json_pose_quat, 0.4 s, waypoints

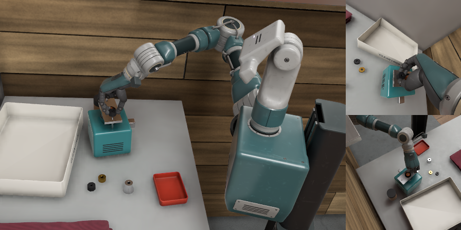R 495 -212 189, -1 2 -100, 100 8 -1, 16, tips 13 28 124, 25 59 125, 6 60 125, -10 43 56, -22 42 51. Base. Camera 183 781 953, 9 -80 -59, -98 -19 11
{"arm": {"position": [0.495, -0.212, 0.189], "rotation": [0.009, -0.677, -0.736, -0.005], "gripper": 0.016, "thumb": [0.013, 0.028, 0.124], "index": [0.025, 0.059, 0.125], "middle": [0.006, 0.060, 0.125], "ring": [-0.010, 0.043, 0.056], "little": [-0.022, 0.042, 0.051]}, "base": [0.000, 0.000, 0.000]}

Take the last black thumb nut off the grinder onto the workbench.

{"arm": {"position": [0.486, -0.183, 0.186], "rotation": [0.010, -0.734, -0.680, -0.002], "gripper": 0.001, "thumb": [0.016, 0.051, 0.117], "index": [0.022, 0.050, 0.122], "middle": [0.005, 0.049, 0.119], "ring": [-0.011, 0.043, 0.055], "little": [-0.021, 0.041, 0.051]}}
